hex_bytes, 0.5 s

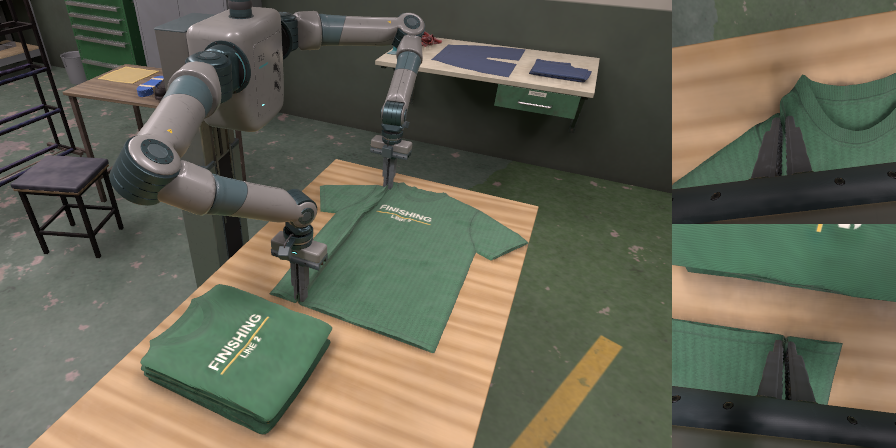R -80 853 917, 0 100 0, -90 0 43, 5. L 190 854 1475, 0 100 0, 90 0 -44, 6. Base. Camera 872, 1 57 82, 100 -1 0

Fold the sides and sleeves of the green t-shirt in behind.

816691683800800800FFF81496F67E800800800F22800800800
